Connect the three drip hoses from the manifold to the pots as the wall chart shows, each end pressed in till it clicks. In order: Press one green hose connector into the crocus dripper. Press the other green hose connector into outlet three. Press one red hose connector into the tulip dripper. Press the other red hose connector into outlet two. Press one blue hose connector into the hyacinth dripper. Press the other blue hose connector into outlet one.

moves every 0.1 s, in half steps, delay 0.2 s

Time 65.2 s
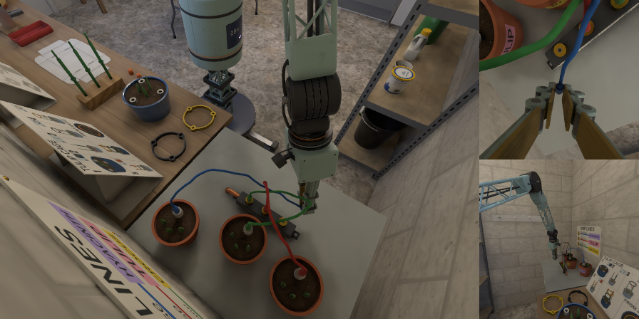C559 R546655303513595471482531593013e513485402

R474484488495476533500
R472488489494478534500
R472492489495480536500
R475494492495480536500
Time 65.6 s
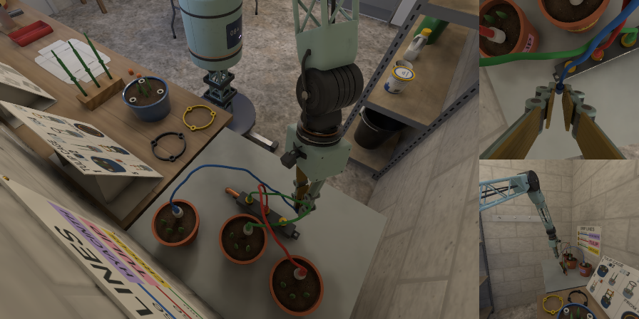C559 R541651300501595469461529587013e516484403

R478500494497480537500
R481506497494480537500
R487512497494480537500
R491516498494482537500
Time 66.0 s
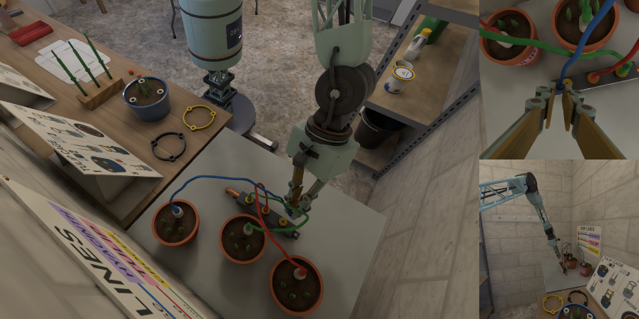C559 R535650299483592465440518578013e523487404

R497520500495484536500
R502522501495484530500
R502516501494488522500
R502510501497492513500
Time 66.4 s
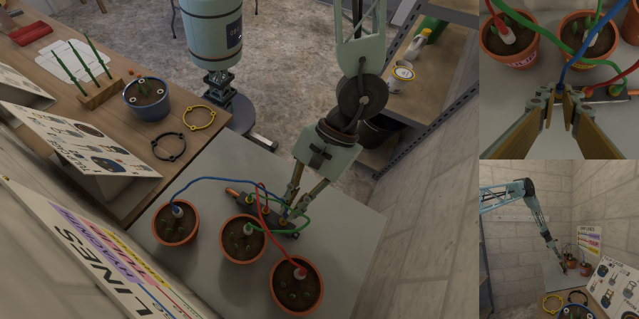C559 R534654298467585459427505568013e531493404

R503506500
R502502501500500503500
hold
R500500500
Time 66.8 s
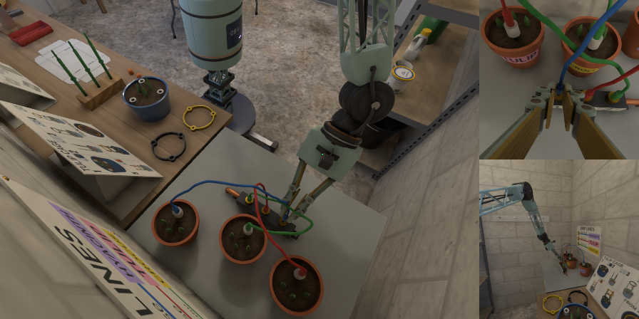C559 R534656298462581455424500565013e534496404

hold
R500508500
R500512500
R498516499
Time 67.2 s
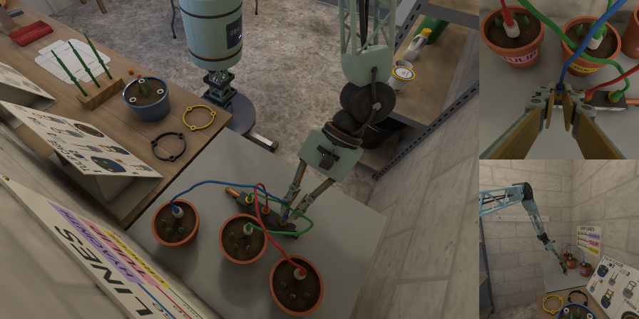C559 R534656298462581456424500565013e534496404

R498516499
R500516500
R500516500
R500518500
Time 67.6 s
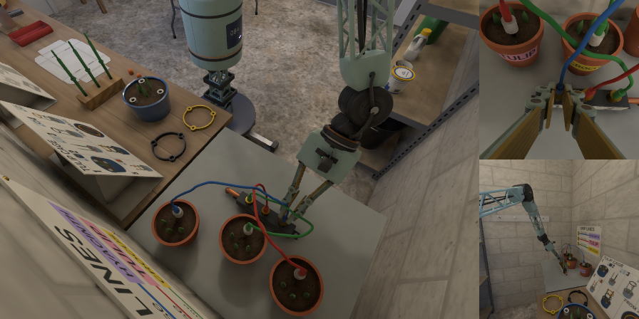C559 R534659298462581456424500565013e535498403

R500522500
R500522500
R500524500
R500524500
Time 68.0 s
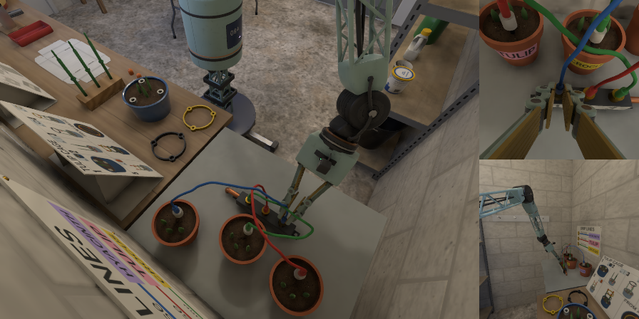C559 R534661298461580455424500565013e536500402

hold
hold
R500508500
R500500500503498497518
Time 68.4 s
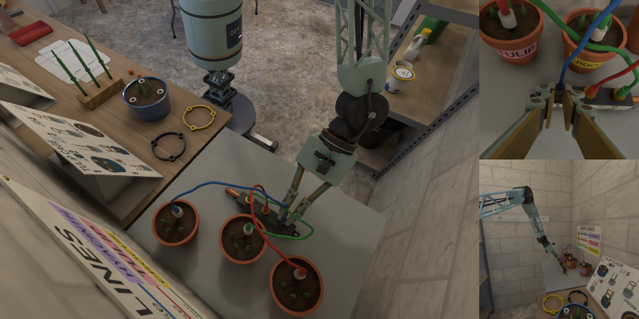C559 R534662298461580455424500565013e536501402

hold
R500500500501500498500
hold
R502498501
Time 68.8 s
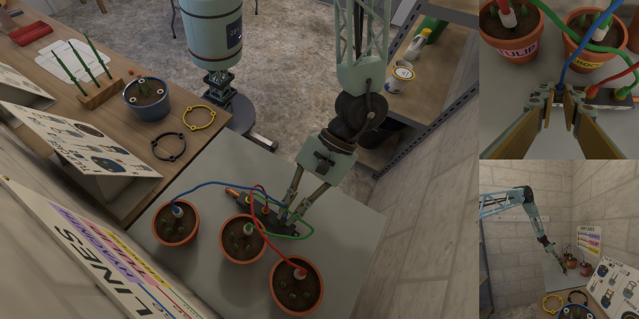C559 R534662298462581455424500565029e535500402

R506492508
R515482519
R529468534
R541456547502500501538
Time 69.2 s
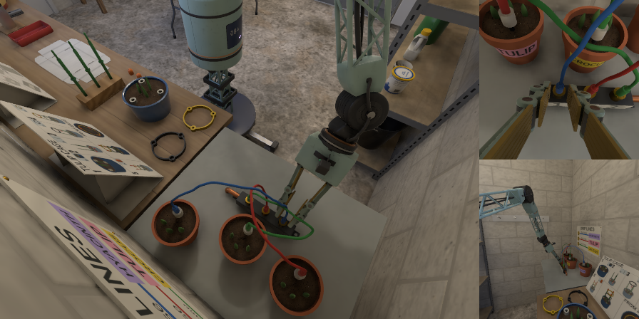C559 R535661299462581455424500565032e536498403

R549448556
R549446559
R546452554
R540460546
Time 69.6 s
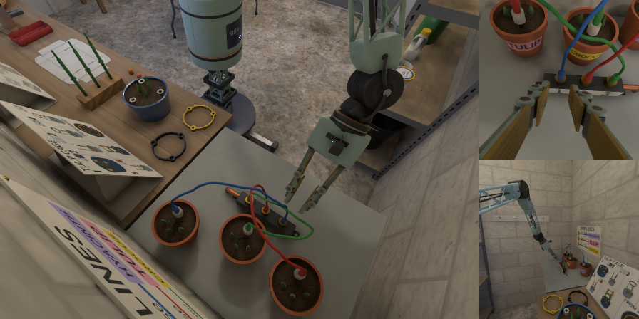C559 R543651310462581455423500564050e541488412

R528472532
R517482520
R508494507
R503498503
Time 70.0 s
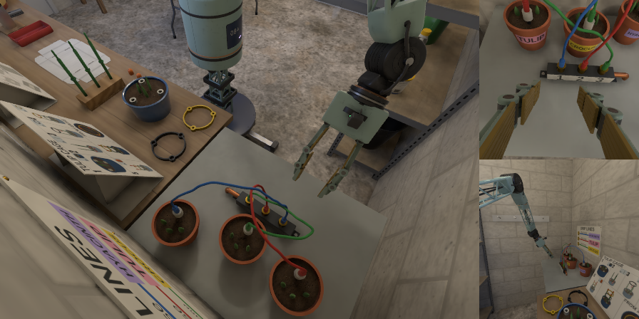C559 R551644318462581455423500564070e545482418

hold
hold
hold
hold
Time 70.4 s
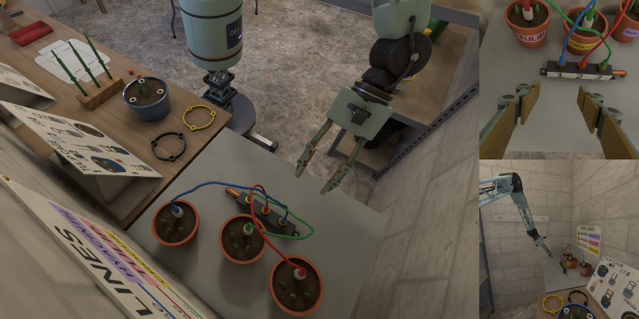C559 R551643319462581456424500565070e545482419

hold
hold
hold
hold
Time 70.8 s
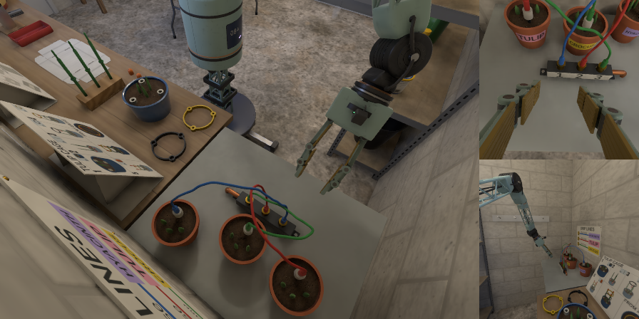C559 R551643319462581456424499565070e545482419

hold
hold
hold
hold
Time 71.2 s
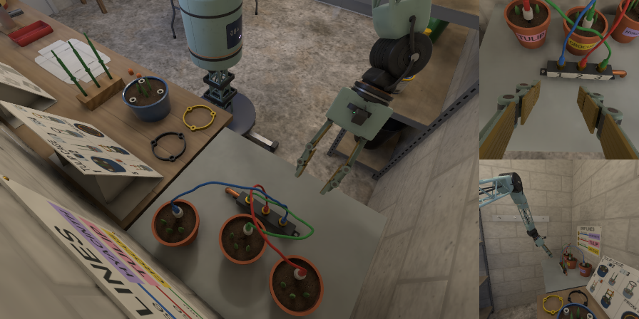C559 R551643319462581456424499565070e545482419

done
